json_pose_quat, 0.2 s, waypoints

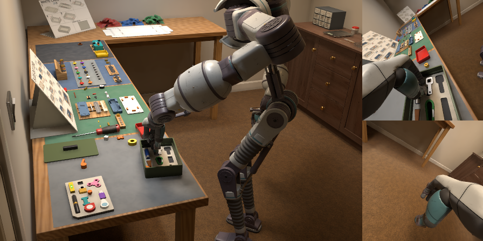R 74 -415 515, 0 -1 -100, 50 -86 1, 60, tips 21 18 153, 30 98 155, 6 98 154. L 222 635 884, 0 0 -100, -80 59 0, 0, tips 22 -43 154, 24 -73 155, 9 -54 93. Base. Camera -431 1791 1676, 38 -81 -45, -90 -43 2
{"right": {"position": [0.074, -0.415, 0.515], "rotation": [0.005, 0.966, 0.260, -0.001], "gripper": 0.060, "thumb": [0.021, 0.018, 0.153], "index": [0.030, 0.098, 0.155], "middle": [0.006, 0.098, 0.154]}, "left": {"position": [0.222, 0.635, 0.884], "rotation": [0.001, -0.450, 0.893, 0.001], "gripper": 0.000, "thumb": [0.022, -0.043, 0.154], "index": [0.024, -0.073, 0.155], "middle": [0.009, -0.054, 0.093]}, "base": [0.000, 0.000, 0.000]}

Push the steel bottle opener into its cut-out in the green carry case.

{"right": {"position": [0.075, -0.415, 0.515], "rotation": [0.005, 0.964, 0.267, -0.002], "thumb": [0.022, 0.018, 0.153]}, "left": {"position": [0.223, 0.635, 0.879], "rotation": [0.002, -0.450, 0.893, 0.002], "gripper": 0.001, "thumb": [0.022, -0.042, 0.153], "middle": [0.009, -0.054, 0.092]}}
